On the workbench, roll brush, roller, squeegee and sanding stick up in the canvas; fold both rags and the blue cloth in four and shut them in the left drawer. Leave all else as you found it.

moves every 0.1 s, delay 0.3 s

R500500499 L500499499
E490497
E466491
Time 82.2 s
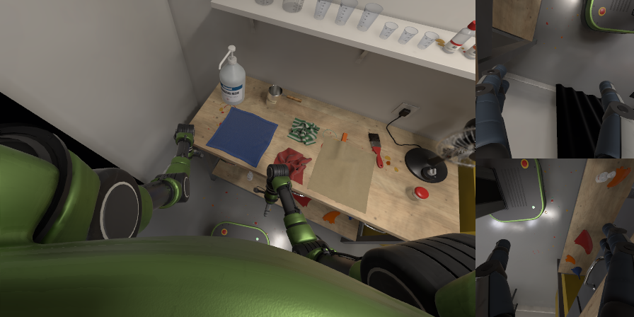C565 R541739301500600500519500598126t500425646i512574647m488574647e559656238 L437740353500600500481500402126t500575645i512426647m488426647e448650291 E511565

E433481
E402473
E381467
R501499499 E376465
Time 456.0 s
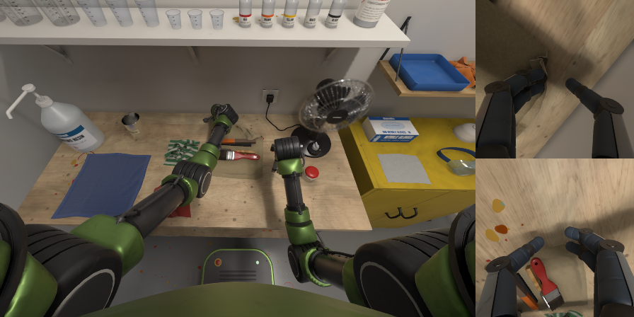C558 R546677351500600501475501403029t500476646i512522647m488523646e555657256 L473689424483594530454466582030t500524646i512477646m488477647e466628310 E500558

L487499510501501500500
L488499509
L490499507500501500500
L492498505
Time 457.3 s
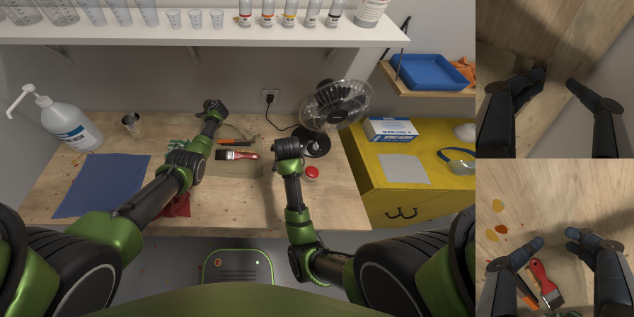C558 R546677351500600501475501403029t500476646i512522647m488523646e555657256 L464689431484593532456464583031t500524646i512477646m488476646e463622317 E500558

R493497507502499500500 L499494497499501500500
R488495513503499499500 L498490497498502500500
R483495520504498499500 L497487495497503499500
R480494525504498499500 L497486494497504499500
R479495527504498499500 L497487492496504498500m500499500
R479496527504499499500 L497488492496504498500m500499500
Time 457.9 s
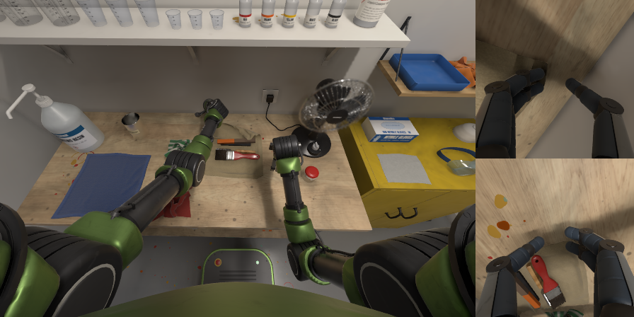C558 R544676353500600502476502403029t500476646i512522647m488523646e555657258 L463687431484594531457465583030t500524646i512477646m488477647e462623316 E500558

R479498528505499499500 L496489490496505498500
R479499528505499499500 L496490489496506499500
R480499528505499499500 L496491488496506499500
R480499528504500499500 L497492487496505499500
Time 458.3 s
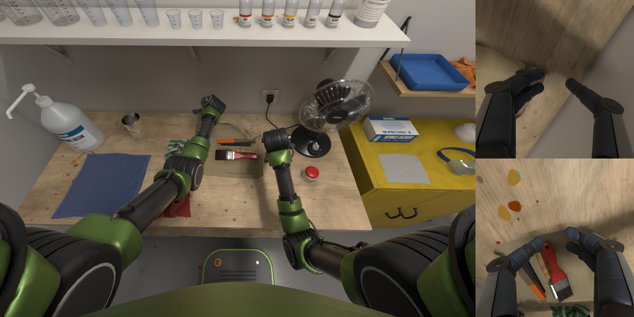C558 R537674363501600506478507403029t500476646i512522647m488523646e552656265 L463683429487595527460470587030t500524646i512477646m488477646e461626313 E500558

R481500529504500499500 L497492488496505498500
R480500529504500500500 L497494488496505498500
R480501529504500500500 L497495488497505499500
R481501529504500500500 L498495488497504499500
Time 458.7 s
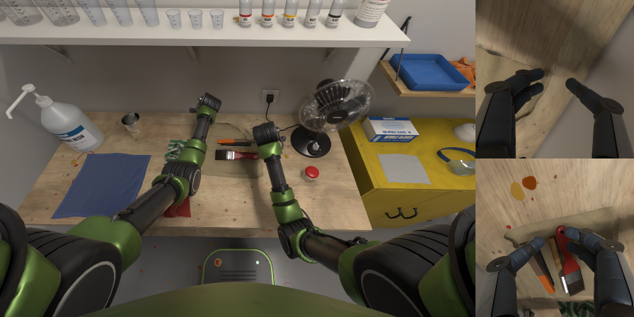C558 R530674373503599512479512403029t500476646i512522647m488523646e549653273 L461680425490597524466474591030t500524646i512477646m488477646e458630310 E500558

R481501529504500499500 L498496489497504499500
R481501529504500499500 L498497490497504499500
R481501529504500499500 L498498490497504499500
R481502529504500499500 L498499489497503499500
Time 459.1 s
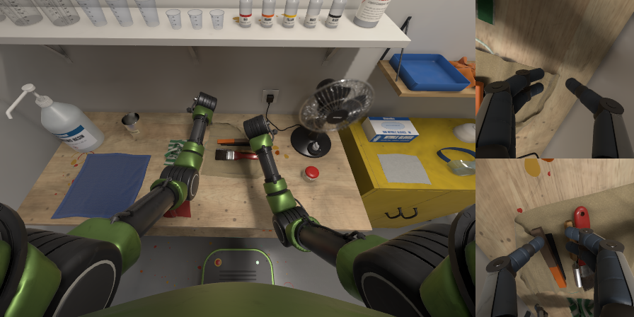C558 R523675384503599516479516404029t500476646i512522647m488523646e545650280 L461679421493598520471479593030t500524646i512477646m488477646e457633308 E500558

R481502529505500499500 L498499489497502499500
R481504528505500499500 L499499488497502499500
R482507527504501500500 L499498487497502500500
R484511526503502500500 L499499486497503500500
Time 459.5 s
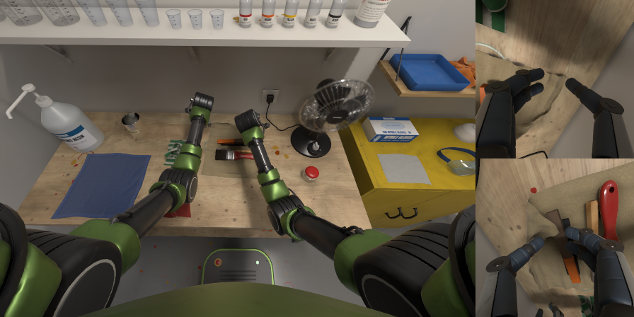C558 R516676395505598520479520404029t500476646i512522647m488523646e540645288 L460678418495598517475483595030t500524646i512477646m488477646e456634306 E500558

R485516524503502500500 L498499484497503499500
R488520519503502500500 L498499483496503499500
R492522510 L498499482496503499500
R497521503502501500500 L499499484496503499500
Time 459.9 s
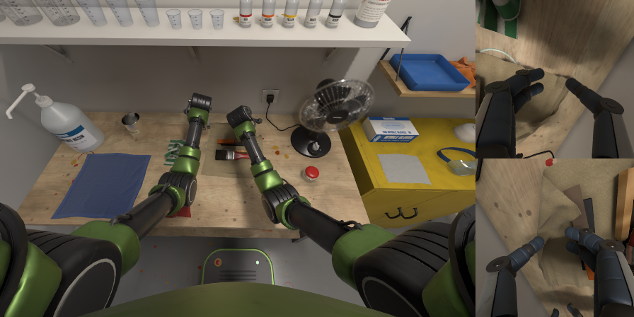C558 R510678405506597524478525406029t500476646i512522647m488523646e536640295 L460678414496599513478486596030t500524646i512477646m488477646e455636304 E500558

R500517500 L500499487497503499500
R501512499 L501498491
R501506499500500500500 L500499495498501500500
hold
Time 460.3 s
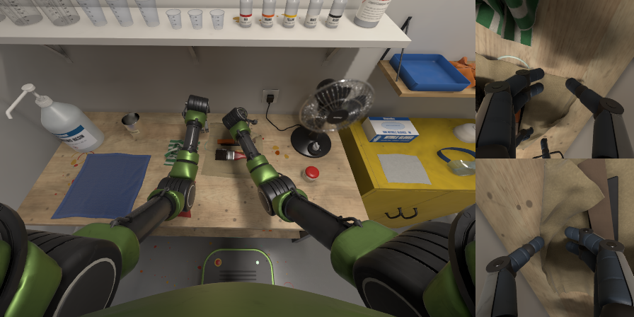C558 R507685410507596526477527407029t500476646i512522647m488523646e534636299 L459678409498600509481490598030t500524646i512477646m488477646e454639300 E500558

hold
hold
hold
hold
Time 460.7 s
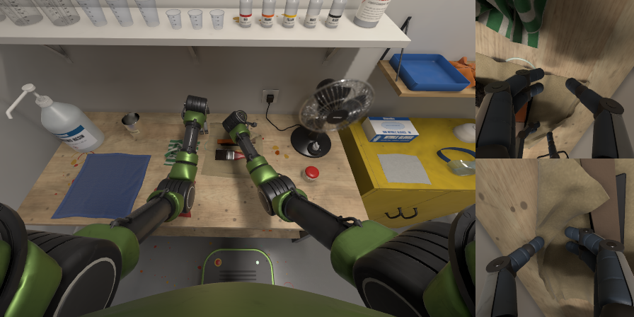C558 R506689410507596527476528407029t500476646i512522647m488523646e533636300 L459678406498600507483493598030t500524646i512477646m488477646e453639300 E500558

L501499499
L502499499
hold
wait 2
R503499500
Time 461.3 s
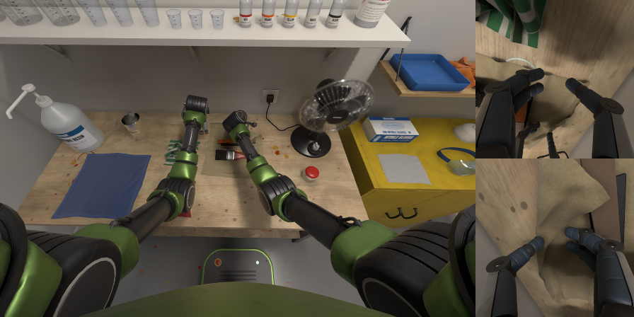C558 R507689410507596527476528407029t500476646i512522647m488523646e533636299 L459678406498600506483494598030t500524646i512477646m488477646e454639300 E500558

R506499502501501500500
R511499504
R513498505501502500500
R515498506501502500500
R515498506501502500500
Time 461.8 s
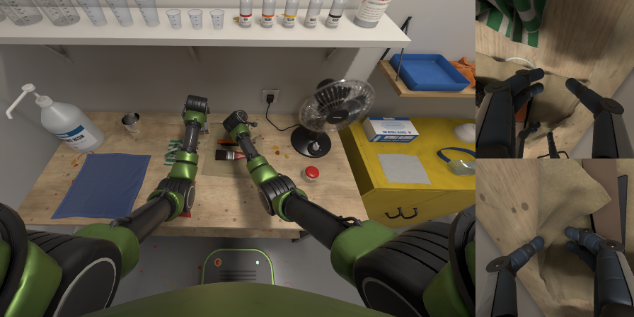C558 R507689411507596527476528407029t500476646i512522647m488523646e534636300 L459678406498600506483494598030t500524646i512477646m488477646e454639300 E500558

R516499507501502500500
R515499507501502499500
R515499507501502499500
R515499507501502500500
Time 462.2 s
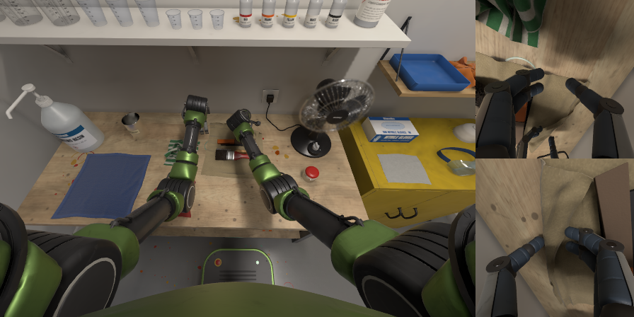C558 R512689413508596528474529408029t500476646i512522647m488523646e535636301 L459678406498600506483494598030t500524646i512477646m488477646e454639300 E500558

R515498507501502500500
R515498507501502500500
R514499507
R515499507502500500500
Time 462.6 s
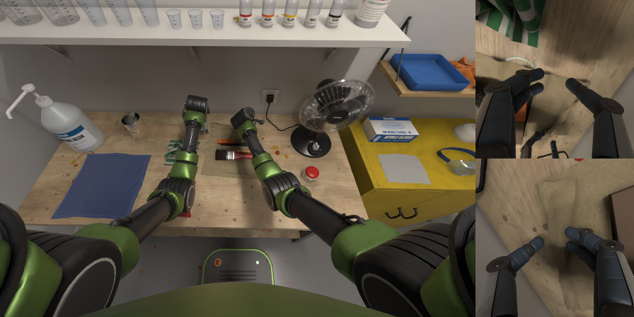C558 R517689416509595529472530409029t500476646i512522647m488523646e537635302 L459678406498600506483494598030t500524646i512477646m488477646e454639300 E500558

R515499508
R515499507501499499500
R514499508501499499500
R514499508
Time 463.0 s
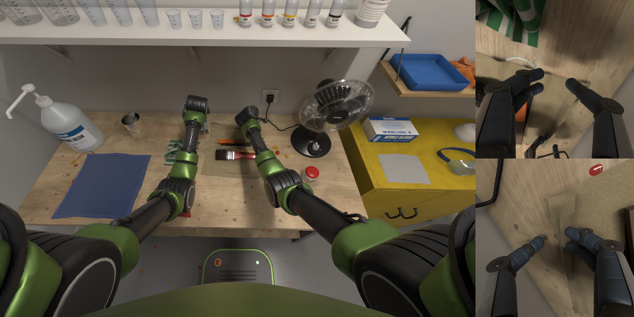C558 R522689419509595529470531410029t500476646i512522647m488523646e538634304 L459678406498600506483494598030t500524646i512477646m488477646e454639300 E500558

R514498508501499500500
R514498508501499500500
R515499508501499500500
R514499508
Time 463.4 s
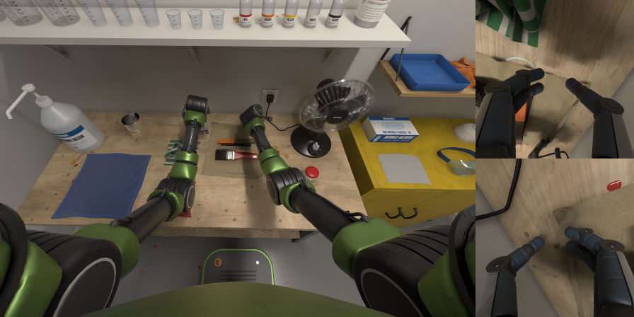C558 R527689422510595530472532410029t500476646i512522647m488523646e540633306 L459678406498600506483494598030t500524646i512477646m488477646e454639300 E500558

R512499507501499500500
R510498506
R509498505
R507499503
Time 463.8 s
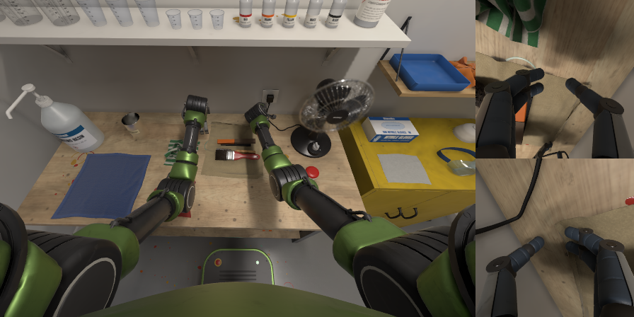C558 R532689426510594532473533410029t500476646i512522647m488523646e542631308 L459678406498600506483494598030t500524646i512477646m488477646e454639300 E500558

R504499501501500500500
hold
hold
hold
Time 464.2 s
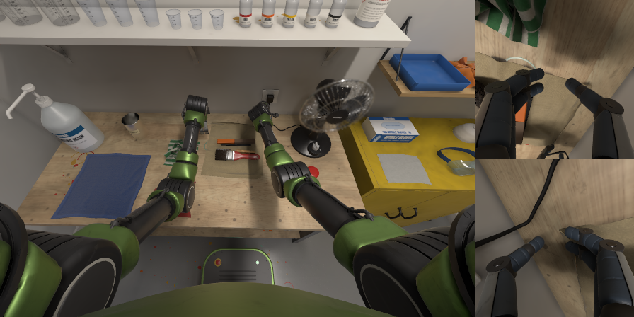C558 R535689428509594532473533410029t500476646i512522647m488523646e543630310 L459678406498600506483494598030t500524646i512477646m488477646e454639300 E500558

hold
hold
R500499498
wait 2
R498493496499499500500t500499500i500502500m500501500
R495487492498498500500
R491482486496497500500t500499500i500501500
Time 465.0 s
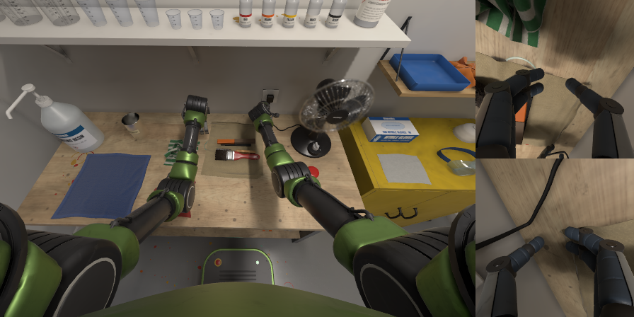C558 R535689428509594533473534410029t500476646i512522647m488523646e543630310 L459678406498600506483494598030t500524646i512477646m488477646e454639300 E500558

R488481481494496501500
R486482476493495501500
R486487472493495502500
R486490470494496501500
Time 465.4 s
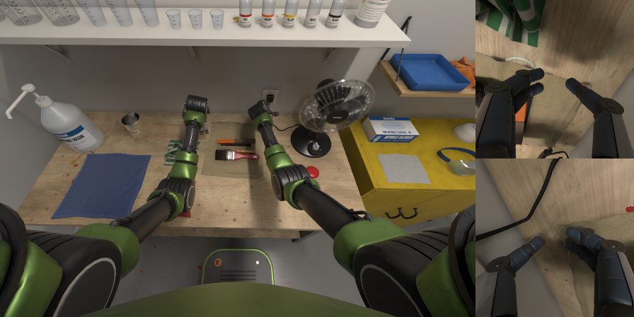C558 R533685425509595530475531408031t500475646i512524647m488524646e543632308 L459678406498600506483494598030t500524646i512477646m488477646e453639300 E500558

R487492469494496501500
R487493468494496501500
R487494468494496501500
R488496468494497501500
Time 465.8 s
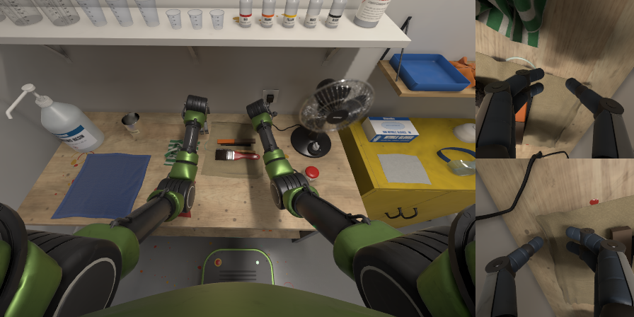C558 R528680416506597523480524405031t500475646i512524647m488524646e543636303 L459678406498600506483494598030t500524646i512477646m488477646e454639300 E500558

R488496468494497501500
R488497468494497501500
R487498468494496501500
R487499468494496501500
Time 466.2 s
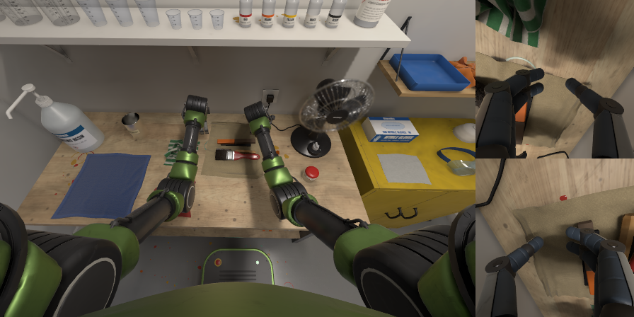C558 R524679405504599517484517403031t500475646i512524647m488524646e543641297 L459678406498600506483494598030t500524646i512477646m488477646e454639300 E500558

R487500468495496501500
R486500468496497501500
R487502468496497501500
R487502468496497500500
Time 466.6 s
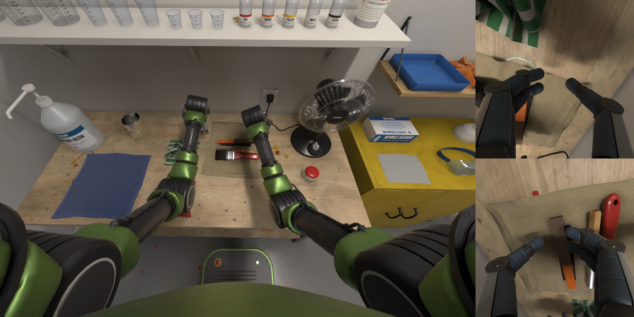C558 R519678394502599510489510401031t500475646i512524647m488524646e542644291 L459678406498600506483494598030t500524646i512477646m488477646e454639300 E500558

R487504468496497500500
R488505468496497500500
R489506469496497501500
R492509472496497501500
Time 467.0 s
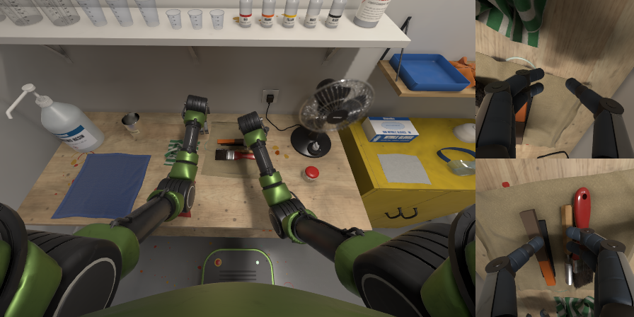C558 R514679383501600505492505400031t500475646i512524647m488524646e542648285 L459678406498600506483494598030t500524646i512477646m488477646e454639301 E500558

R494510477
R497511484
R498510490
R500507494
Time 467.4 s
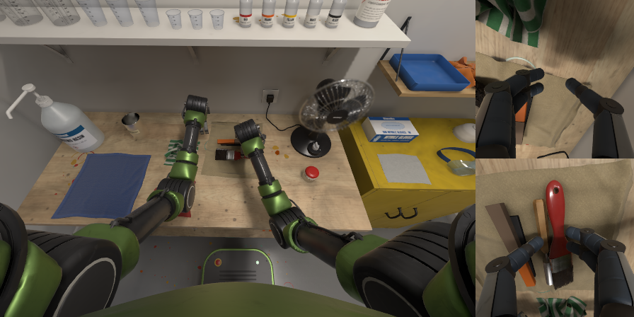C558 R511682373500600501496501400031t500475646i512524647m488524646e543650279 L459678406498600506483494598030t500524646i512477646m488477646e454639301 E500558

hold
hold
hold
R500501499
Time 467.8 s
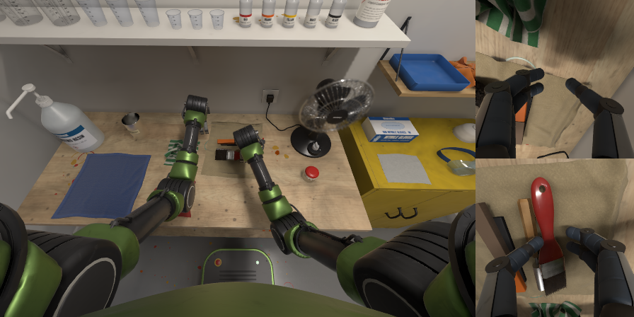C558 R510685369500600500496500400031t500475646i512524647m488524646e544652275 L459678406498600506483494598030t500524646i512477646m488477646e454639301 E500558

R500502499
R500504500
R500505501
R500505501
R500504502
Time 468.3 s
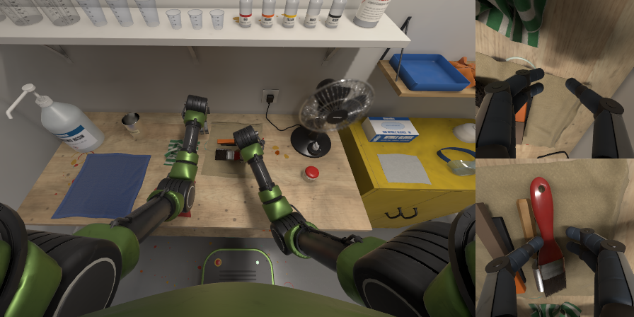C558 R510686369500600500496500400031t500475646i512524647m488524646e544652275 L459678406498600506483494598030t500524646i512477646m488477646e454639301 E500558

R500504503500500500500
R500504504
R500505503
R500505503
